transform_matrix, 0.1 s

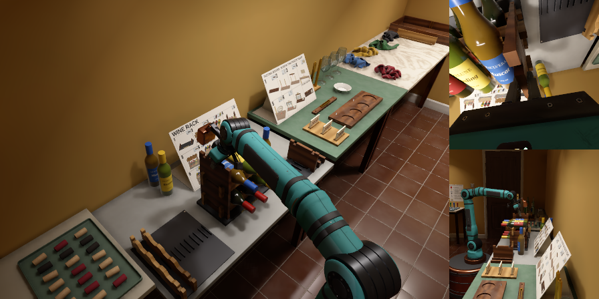R 621 -113 273, 41 4 -91, -8 100 0, 14. Base. Camera -64 462 1085, 57 -52 -64, -66 -75 1
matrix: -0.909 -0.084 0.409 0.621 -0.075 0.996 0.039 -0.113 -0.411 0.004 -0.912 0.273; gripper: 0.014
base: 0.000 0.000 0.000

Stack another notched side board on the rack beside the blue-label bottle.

matrix: -0.909 -0.084 0.408 0.621 -0.075 0.996 0.039 -0.113 -0.410 0.005 -0.912 0.273; gripper: 0.026
